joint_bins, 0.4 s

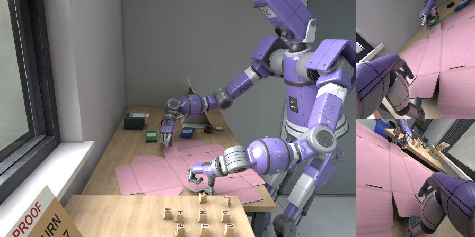R joints 57 24 -19 59 76 -66 -69, 587 -180 26, 11 19 -97, 47 85 22, 31, tips 15 15 108, 16 77 108, 6 44 74, -10 40 66. L joints 56 29 -27 63 81 -60 -65, 583 180 26, 12 -19 -97, -49 84 -23, 30, tips 14 -16 108, 16 -77 108, 6 -44 74, -10 -40 66. Torso joints 469. Base. Camera 945 968 569, -32 -90 -31, -95 33 2

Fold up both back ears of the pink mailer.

124 129 130 156 127 126 149 64 128 128 128 128 128 128 128 128 128 128 128 128 126 130 129 154 124 128 152 62 129 128 128 128 128 128 128 128 128 128 128 128 128 128 128 128
